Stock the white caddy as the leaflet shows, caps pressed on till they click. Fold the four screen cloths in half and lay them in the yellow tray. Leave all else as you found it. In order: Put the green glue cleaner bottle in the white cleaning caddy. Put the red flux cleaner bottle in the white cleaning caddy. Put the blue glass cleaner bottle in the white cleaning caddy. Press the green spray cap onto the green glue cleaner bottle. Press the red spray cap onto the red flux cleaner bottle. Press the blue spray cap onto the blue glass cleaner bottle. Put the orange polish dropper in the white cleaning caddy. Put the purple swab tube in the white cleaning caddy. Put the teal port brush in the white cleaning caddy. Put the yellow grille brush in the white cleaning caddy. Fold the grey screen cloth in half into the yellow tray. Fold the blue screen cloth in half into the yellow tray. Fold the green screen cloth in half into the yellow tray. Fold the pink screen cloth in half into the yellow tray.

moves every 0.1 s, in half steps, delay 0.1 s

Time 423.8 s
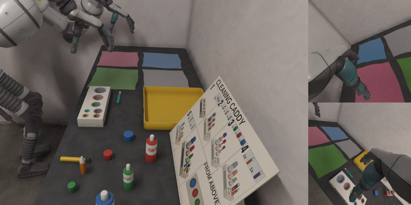C533 R441590481499600499592501539119t521486652i530630654m506630655e337588411 L454609616500600500407499462119t521514652i530370654m506370654e363630662

hold
R500494500 L500492500
R500480500e510508509 L500478500e499488484
R500462500501500497500e516504516 L500458500501500497500e493476468
R500446500e518492515 L502444499e493464462
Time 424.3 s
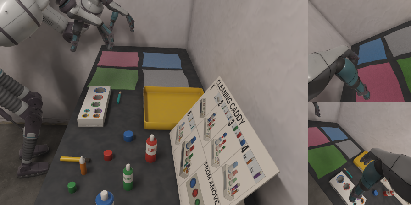C533 R441585481500600500592500539119t521486652i530630654m506630655e339589413 L454604616500600500407500462119t521514652i530370654m506370654e363627658

R497440499e521480512 L500438500e498460463
R500446500e518474509 L500444500e494458470
R500454500500500500500e511472507 L500452500e490458476
R500456500e506472506 L500458500502500499500e486460477
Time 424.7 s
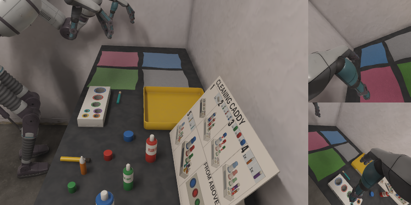C533 R441575481501600500592499539119t521486652i530630654m506630655e342586414 L454593616501600500407501462119t521514652i530370654m506370654e363621653

R500458500e506470506 L500458500e484458478
R500462500e505470507 L498464501e480460477
R500466500e505474507 L498470501e476462472
R500478500498500501500e501478508 L500484500499500503500e470468468
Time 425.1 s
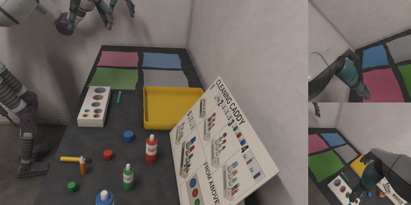C533 R441566481501600500592499539119t521486652i530630654m506630655e343579416 L454584616501600501407501462119t521514652i530370654m506370654e360612648

R502496499499500503500e501490508 L499504498e472486469
R500506500499500503500e502502506 L497512499e485502480
R500506500 L498512501
L503494501500500500500
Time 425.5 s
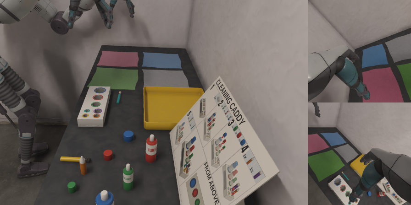C533 R440566481499600499592502539119t521486652i530630654m506630655e343577417 L454585616499600500407499462119t521514652i530370654m506370654e354608642

hold
hold
B499499499
B498496498
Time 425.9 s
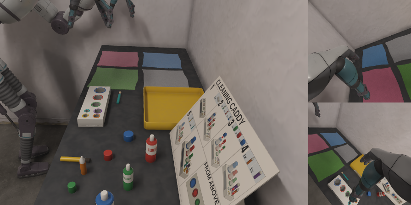C533 R440565481499600499592501539119t521486652i530630654m506630655e343577417 L454584616499600500407499463119t521514652i530370654m506370654e355608642

B497493496
B496489495
B495486493
B494482491
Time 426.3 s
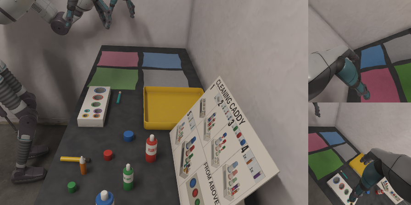C533 R439565476499600499593501538119t521486652i530630654m506630655e342577414 L455584610499600500407499464119t521514652i530370654m506370654e356608638

B492480489
B491477488
B490474487
B489471486
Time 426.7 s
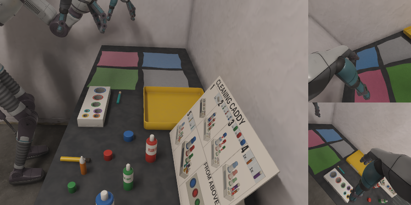C533 R436565459499600499594501534119t521486652i530630654m506630655e336577400 L456584593499600500406499467119t521514652i530370654m506370654e359608624

B488469485
B487468483
B486466482
B485464482
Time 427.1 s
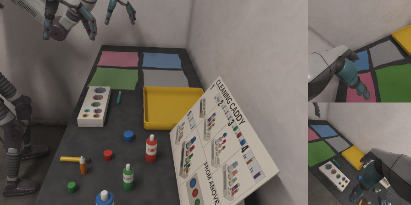C533 R431565437499600499596501529119t521486652i530630654m506630655e328577383 L458584570499600500404499472119t521514652i530370654m506370654e362608605

L497498499 B485462481
B484462480
B484461480
B484460480
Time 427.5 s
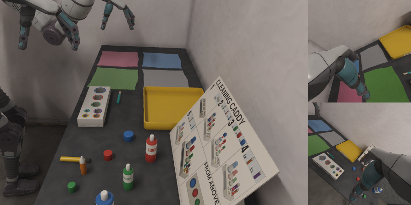C533 R424565415499600500597501525119t521486652i530630654m506630655e320577369 L457584546499600500403499477119t521514652i530370654m506370654e363608589

B484460480
B484460479
B484461480
B485461480
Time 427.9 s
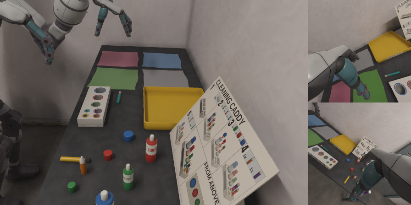C533 R414565385499600500598501518119t521486652i530630654m506630655e305577344 L456584514499600500401499483119t521514652i530370654m506370654e365608561

B485462481
R501500502 B485463481
B486465482
B487467483
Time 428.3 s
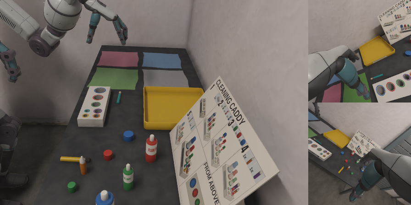C533 R403565361499600500599501512119t521486652i530630654m506630655e293577326 L452584487499600500401499489119t521514652i530370654m506370654e364608539

B487469484
B488471485
B489473486
B491475487
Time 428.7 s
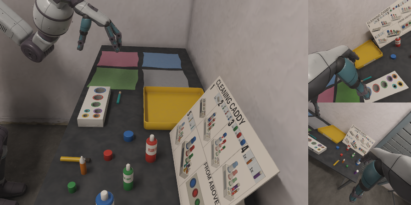C533 R394565343499600500600501508119t521486652i530630654m506630655e282577313 L449584466499600500400499493119t521514652i530370654m506370654e363608522

B492478489
B493481491
B494485492
B495488493
